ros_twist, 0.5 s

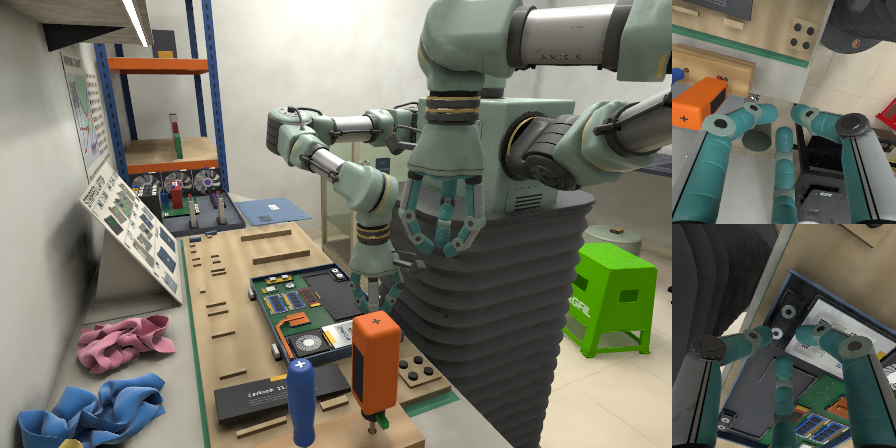R 322 91 56, -8 0 -100, 100 -4 -8, 27, tips 0 -21 147, 19 11 147, -18 11 147. L 347 293 277, 0 0 -100, -72 -70 0, 16, tips 0 16 147, 14 -8 147, -14 -8 147. Base. Camera 651 672 467, -37 -87 -33, -92 39 0

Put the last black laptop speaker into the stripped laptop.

right_twist: {linear: {x: -0.005, y: 0.009, z: 0.000}, angular: {x: 0.01, y: -0.03, z: 0.00}}
right_gripper: {position: 0.012}
right_thumb: {thumb_x: 0.000, thumb_y: 0.015, thumb_z: 0.001}
right_index: {index_x: -0.010, index_y: -0.005, index_z: -0.001}
right_middle: {middle_x: 0.013, middle_y: -0.008, middle_z: 0.000}
left_twist: {linear: {x: 0.000, y: 0.000, z: 0.000}, angular: {x: 0.00, y: 0.00, z: 0.00}}
left_gripper: {position: 0.016}
left_thumb: {thumb_x: 0.000, thumb_y: 0.000, thumb_z: 0.000}
left_index: {index_x: 0.000, index_y: 0.000, index_z: 0.000}
left_middle: {middle_x: 0.000, middle_y: 0.000, middle_z: 0.000}
cmd_vel: {linear: {x: 0.000, y: 0.000}, angular: {z: 0.000}}
